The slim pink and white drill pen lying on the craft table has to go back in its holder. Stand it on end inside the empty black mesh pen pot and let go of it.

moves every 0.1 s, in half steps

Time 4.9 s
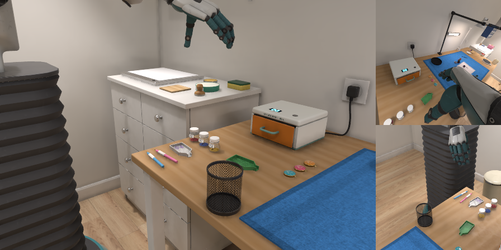C520 R513512443518593532595493468096t515488623i521606624m504606625r487607622l472604602e446456363

R498498503
Rm500498500
Ri498500500m500481499r500489501l500498501
R499496502i496500500m500456485r500458494l502476507
Ri495500500m502444462r502436467l506446496
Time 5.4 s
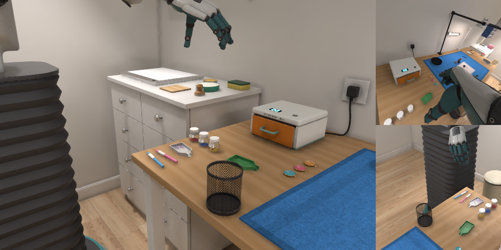C520 R513512443518593532595493468087t515488623i518605624m504573618r487578620l473590608e446456363

Rm502458456r503448447l507438468
Ri498500500m502481468r502475456l504461454
Rl502488462
Rm500499494l500500484
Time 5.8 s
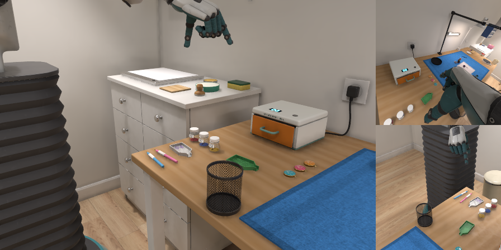C520 R513512443518593532595493468072t515488623i516605624m506543579r490539571l478539563e446457362

Rt500501500i499499500m500500495r500501495l501501494
R498506503499496502500t500511501i499489501
R492522504498488506500t500514501
R488546504499478509500t500514499i500485496
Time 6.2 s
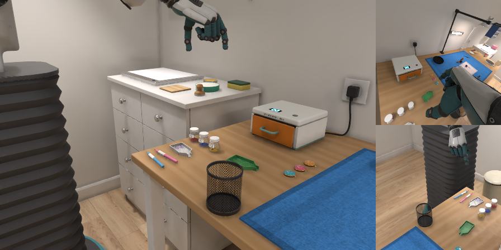C520 R512515444513594533597495474055t515499624i515595625m506543574r490540567l479539559e446459362

R485566504498470513500t500511493i500487489
R482578505500464514500t500513485i501486483
R478582507501462513500t500511485i501489487
R477580506501464510500t501511489i502490493
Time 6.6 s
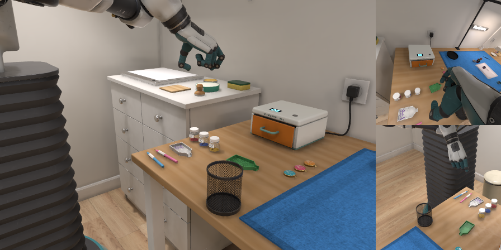C520 R507533444495594534600505500030t516515610i516577608m506543574r490540567l479539559e443480358

R478574504500466507500t502513495i502490499e474596495
R478574504503468507500t502512498i501493500e471594500
R475578505504468505500t500507498i500496498m500500499r500500498l500500499e469586503
R473580504503468502500t500502500i500495500m501500500r500500499l500500501e468578505
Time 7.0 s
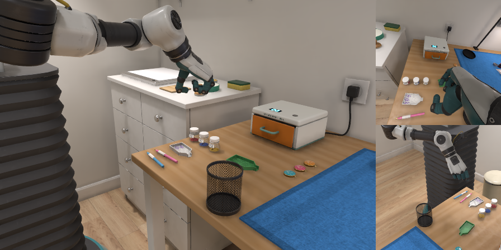C520 R502549444483593533597509524014t517527606i517568607m506543574r490540566l479539559e437499357

R473582504503468502500t500499500i501496499l500499500
R472582503504470501500t501504498i502489497m500500498r500501498l500500498
R470578502507472497500t500502500i500498500m499500501r500500501l501500500
R468580501507472497500t500501499i500499500m499500501r500500501l500500501
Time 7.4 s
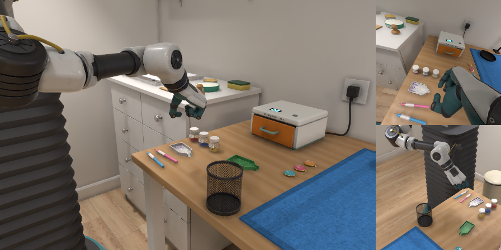C520 R495567444476592532589508545008t517529606i518561606m506543573r490540565l479539559e429515360

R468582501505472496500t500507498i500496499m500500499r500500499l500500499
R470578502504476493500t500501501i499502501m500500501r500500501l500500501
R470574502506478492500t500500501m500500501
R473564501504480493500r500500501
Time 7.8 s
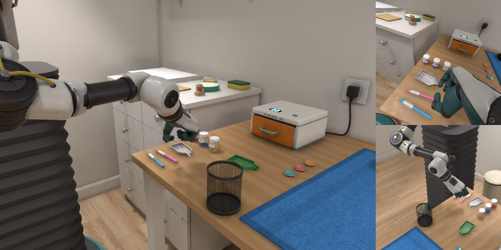C520 R489585444474591531579502561007t517531606i518563607m506543574r490540566l479539560e420527364

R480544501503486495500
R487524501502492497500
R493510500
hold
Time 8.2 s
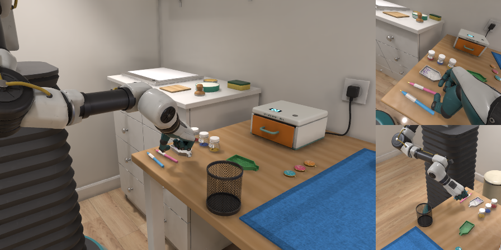C520 R486590444474591531576500565009t517530606i518564608m506543575r490540566l479539560e417531366

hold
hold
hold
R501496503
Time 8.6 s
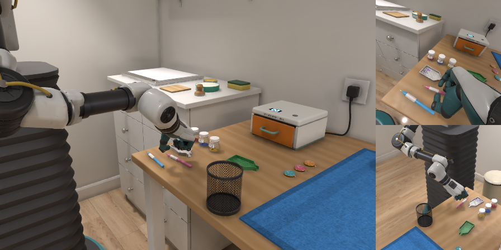C520 R486590444474591531576500565009t517530606i518564608m506543575r490540566l479539560e417531366

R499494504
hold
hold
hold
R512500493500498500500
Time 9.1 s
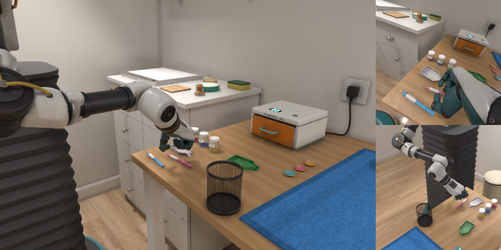C520 R486590444474591531576500565009t517530606i518564608m506543575r490540566l479539560e417531367

R526504486
R535508483500498500500
R539514481500496500500
R539520481
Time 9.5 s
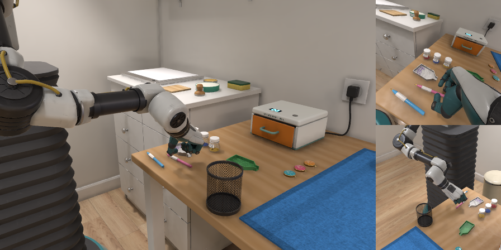C520 R493592441473591531575500567009t517530606i518564608m506543575r490540566l479539560e422531369

R533526483500498500500
R521530490
R511532495
R503526499
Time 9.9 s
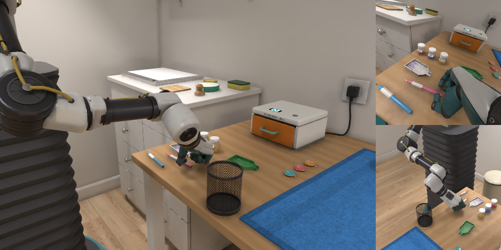C520 R499599438472591531574500567009t517530606i518564608m506543575r490540566l479539560e424534375

R500520500498500499500
R499510502
R497506501
hold
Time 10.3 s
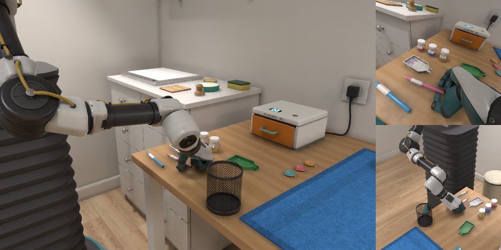C520 R499602438473591530574500567009t517530606i518564608m506543575r490540566l479539560e424536377

hold
Rt500504500i501495500
hold
hold
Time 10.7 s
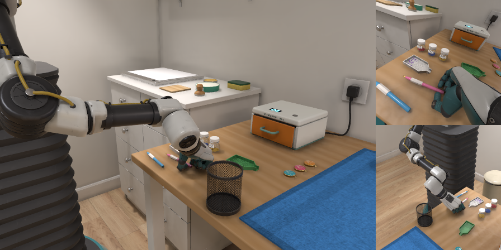C520 R499602438473591530574500567004t518533606i519560608m506543575r490540566l479539560e424536377

R499498502t500503500i500495500
Ri500495500
Ri500495500
Rt500502500i501495500
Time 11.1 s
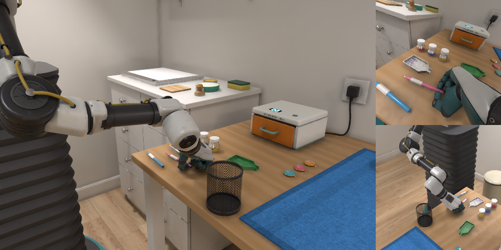C520 R499602438473591530574500567000t518535606i519556608m506543575r490540566l479539560e424536377

Rt500500499i500499499m500500499l500500499
Rt500502498i500498498m500500497r500500497l500500497
Rl501500497
Rt500502499i500498499m500500497r500500497
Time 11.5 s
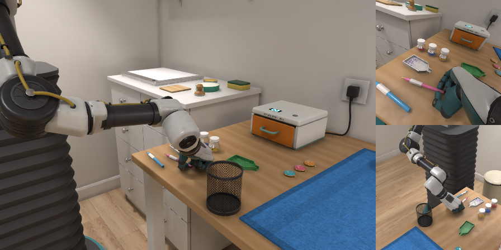C520 R499602438473591530574500567000t518535605i519555607m506543572r490540563l479539557e424536377

R499496502t500502500i500498500m500500497r500500497l501501498
R499494502m500500497r500501498
R499488502r500501498
R499480502
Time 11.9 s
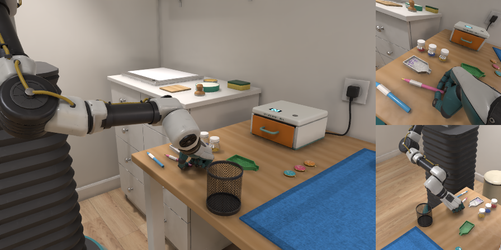C520 R499601438473591530574500567000t518535606i519555608m506543569r490541561l479540555e424536377

R499468502
R499460502
R499462502
R497470501
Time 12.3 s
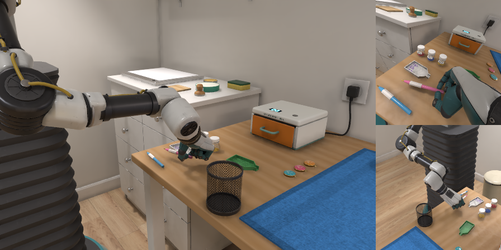C520 R499594438473591530574500567000t518535606i519555608m506543569r490541561l479540555e425532372

R497482501
hold
hold
hold
R504482505493502496500
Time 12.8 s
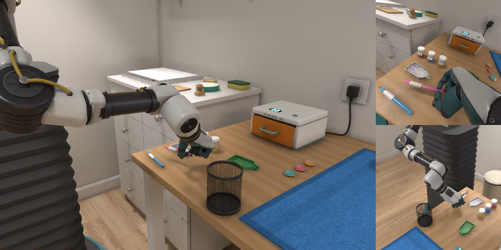C520 R499593438473591530574500567000t517535606i519555608m506543569r490541561l479540555e425530371

R510466507487504491500
R516450506478504486500
R519440503473506482500
R522436500471508483500
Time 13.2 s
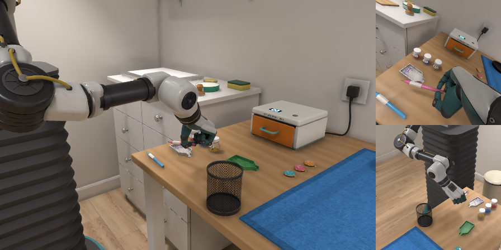C520 R503584438483597517576502565000t517535606i519555608m506543569r490541561l479540555e425530370

R522436496469508482500
R522438493470508480500
R519442489470506480500t501503499i501497498m500501499l500500499
R520444484469506482500i501496498r500501499
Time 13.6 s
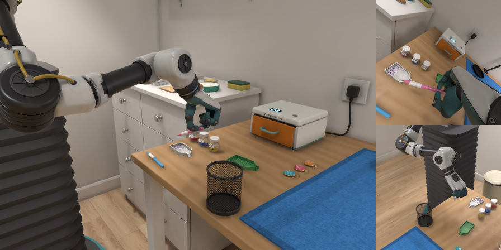C520 R508571435497600496580505559000t518535606i519555608m506544568r490541561l479540555e427531373

R518446481469508482500m500501498r500501498l500501498
R518448476470508480500m500500498
R516452472470506480500
R514454468469506482500
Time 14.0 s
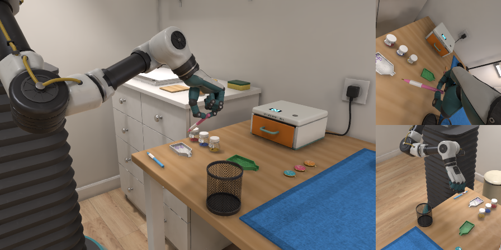C520 R513561429510596474584506553000t518535606i519554608m506544566r490542559l479541553e429534379

R513456466469508482500
R513460463469508482500
R512464460470508480500
R511468455470508480500
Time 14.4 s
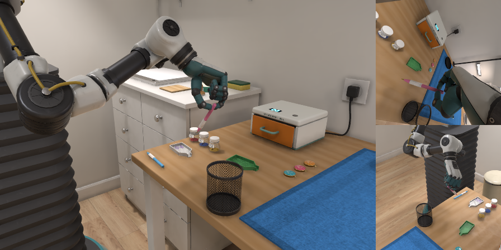C520 R516552420521586453588505547000t518535606i519554608m506544566r490542559l479541553e429537383

R511472452469508482500
R510474449467508481500
R508478445468508479500
R507482442470506480500
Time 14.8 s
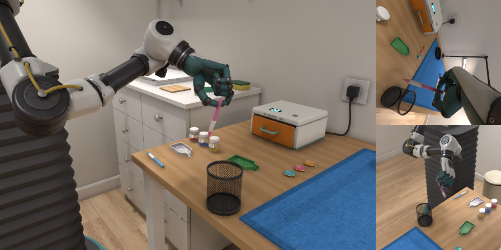C520 R519546408529569434591502541000t518535606i519554608m506544566r490542559l479541553e427537381

R508486438469506482500
R507490432469508482500i500498499
R505494434472508481500m500500501
R504498447478506486500r500500501l500499501
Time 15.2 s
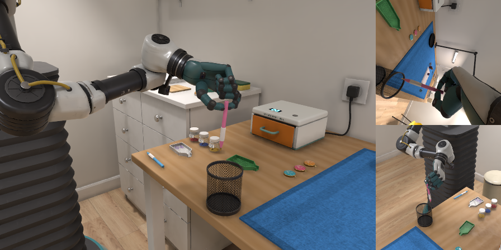C520 R521544393533549419593498536000t518536606i519554608m506544566r490542559l479541553e424532372

R502498465485504490500
R501498484
R499498497497500498500
hold
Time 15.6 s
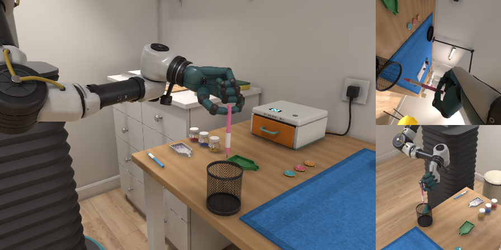C520 R522544388534542416593496535000t518536606i519554608m506544567r490542560l478540554e423530369

hold
R499518502499500502500
R497544501
R497570501499500502500
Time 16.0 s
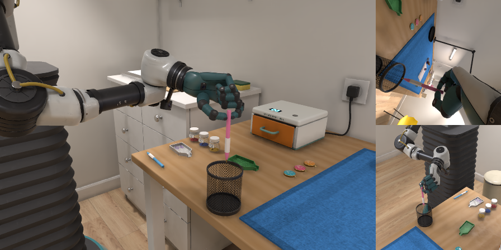C520 R521548388533542415594496535000t518536606i519554608m506544567r490542560l478540554e421533371

R497586501
R499590502
R499582502500498500500
R499560502
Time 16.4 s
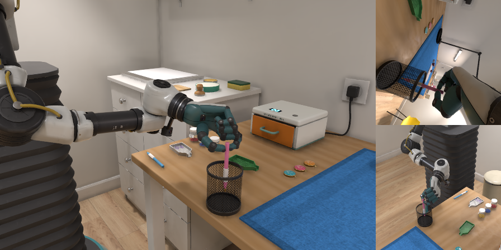C520 R521567387533541415594497535000t518536606i519554608m506544567r490542560l478540554e415542379

R499538502
R499518502
R499508502
R499502502
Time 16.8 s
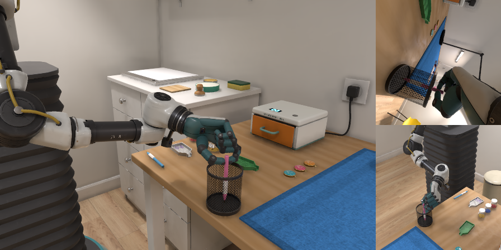C520 R521573388534541415593497536000t518536606i519554608m506544567r490542560l478540554e414543382

hold
hold
hold
Rt500501500i500499500
R498496503t501500500i500499500
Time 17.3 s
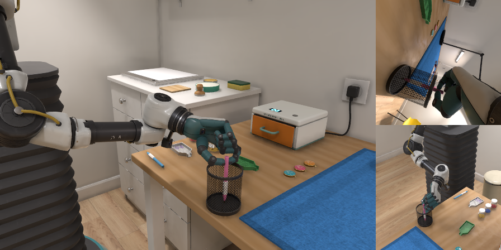C520 R521573388534542416593497536000t518536606i519555608m506544567r490542560l478540554e413544382

R497496505t500498500i500502500
Rt500496500i500504499
R498494503t499490500i499513499m500500502r500500502l500500501
R497490505t497483500i498520499m500499503l500499502
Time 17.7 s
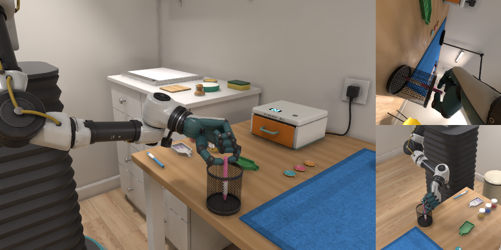C520 R521573388534542416593497536006t518531606i518560608m506544567r490542560l478540555e413544382

R496484509t499488501i498516500m500499505l501498503
R494474513t499493501m500500505r500500502l501499503
R490458522t500498500i499502500
R487444530r500500502
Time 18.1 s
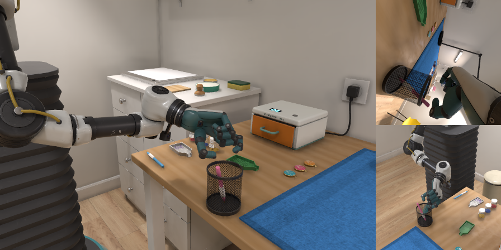C520 R520568391534542416593497536026t516518607i516575608m506543573r490541563l479539558e413544382

R484432538t500500499m500500501r499500502l500500501
R485426541l500500501
R487436534r500499501l500500501
R491456525r500499501
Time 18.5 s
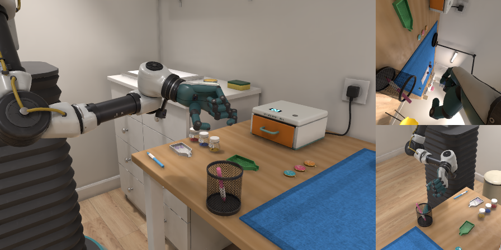C520 R517554398534542416593497536026t516518606i516575608m506543574r490541565l479539559e415545385

R494476513
hold
hold
hold
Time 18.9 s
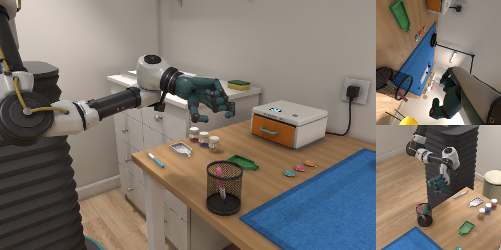C520 R516552400534542416593497536026t516518606i516575608m506543574r490540565l479539559e415545386

hold
hold
hold
hold
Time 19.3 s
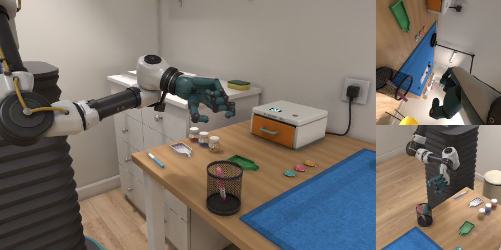C520 R516552400534542416593497536026t516518606i516575608m506543574r490540565l479539559e415545386

hold
hold
hold
hold
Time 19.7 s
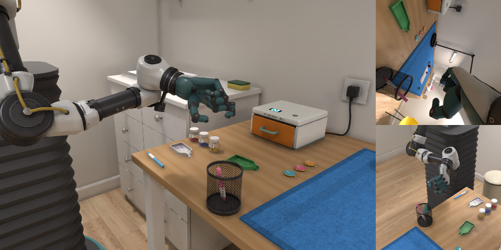C520 R516552400534542416593497536026t516518606i516575608m506543574r490540565l479539559e415545386

done
